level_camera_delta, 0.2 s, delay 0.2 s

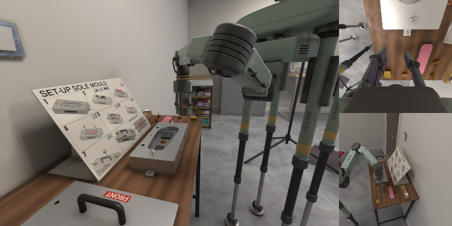R 61 213 730, 0 100 -1, -97 0 25, 45. Base. Camera 1109, -1 29 96, 100 4 0

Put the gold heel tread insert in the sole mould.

R557530603501500500500 B500500500
